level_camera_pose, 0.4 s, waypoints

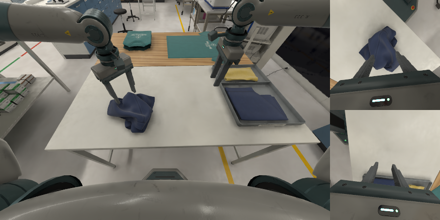R 244 352 431, 0 100 0, 0 0 100, 51. L -182 374 349, 0 100 0, -66 0 -75, 80. Base. Head 0 54. Camera 1384, 0 82 58, 100 0 0
R561588358500600500500500600051 L455593337500600500434500425080 B500500500 E500500

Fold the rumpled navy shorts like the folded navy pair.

L459599330500600500412500453092
